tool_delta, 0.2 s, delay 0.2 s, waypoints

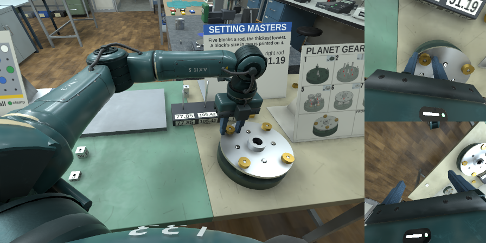R 430 117 74, 0 100 0, -86 0 51, 110. L 144 375 363, 0 100 1, 99 0 15, 37. Base. Head 30 43. Camera 452, 0 69 73, 100 0 0

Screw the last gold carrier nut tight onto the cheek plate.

R500500500 L500499501500500500481 B500500500 E500500
